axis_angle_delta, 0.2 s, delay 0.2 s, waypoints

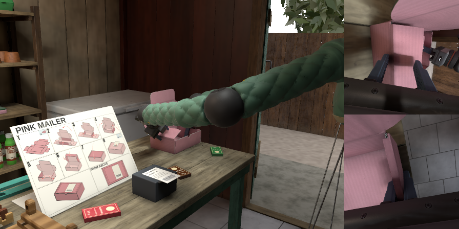R 862 54 20, 27 -2 -96, -6 -100 0, 9. L 866 279 91, 15 -78 -61, -26 -63 74, 51. Base. Camera 24 1490 538, 53 -81 -23, -83 -55 2

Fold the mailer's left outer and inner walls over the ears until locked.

right position: 0.1 0.0 -0.5; rotation: 0.49 -0.86 0.11 0.5; gripper: 0.0
left position: 0.4 -0.3 -0.6; rotation: 0.90 -0.30 0.31 9.7; gripper: 5.0
base: 0.0 0.0 0.0
